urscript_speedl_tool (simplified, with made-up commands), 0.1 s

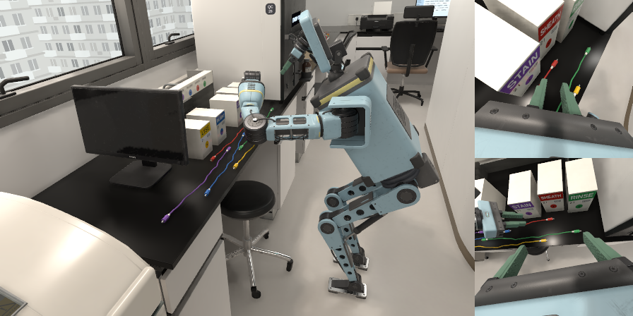R 216 398 1754, -59 80 12, 22 2 97, 110. L 43 535 1658, -1 75 66, 100 0 2, 28. Base. Camera 1504, -3 45 89, 100 6 0

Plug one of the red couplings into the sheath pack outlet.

right: speedl(in_tool([0.180, 0.027, 0.004, -0.03, -0.37, 0.09]), a=5)
right: rq_move(0)
left: speedl(in_tool([-0.001, -0.055, 0.071, -0.07, 0.03, 0.01]), a=5)
left: rq_move(190)
set_base([0.000, 0.000, 0.00])
